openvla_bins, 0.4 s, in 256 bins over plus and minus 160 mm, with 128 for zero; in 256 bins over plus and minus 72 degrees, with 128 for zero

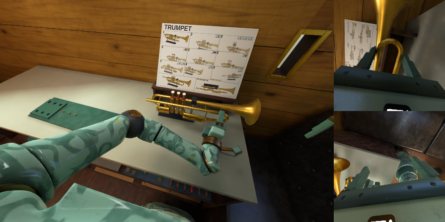R 423 109 286, 0 68 74, 26 71 -65, 110. L 233 35 521, 45 -67 59, 0 66 75, 67. Base. Head 15 48. Camera 526, 0 -67 -74

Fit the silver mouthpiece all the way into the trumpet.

128 128 128 128 128 128 255 128 128 128 128 128 128 195 128 128 128 128 128
